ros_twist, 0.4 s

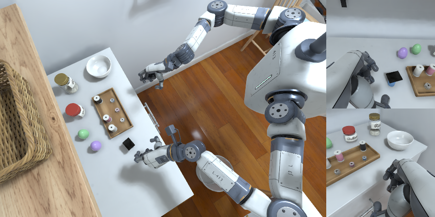R 529 98 922, 11 55 -83, 98 -20 -1, 30, tips 15 15 107, 16 78 107, 6 44 74, -10 40 66, -21 39 59. L 470 366 945, 57 -33 -75, -53 -85 -3, 35, tips 15 -13 111, 15 -81 112, 6 -44 74, -10 -40 66, -22 -39 59. Camera 375 409 1607, 9 -31 -95, -97 -26 -1

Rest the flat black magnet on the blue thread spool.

finished: true
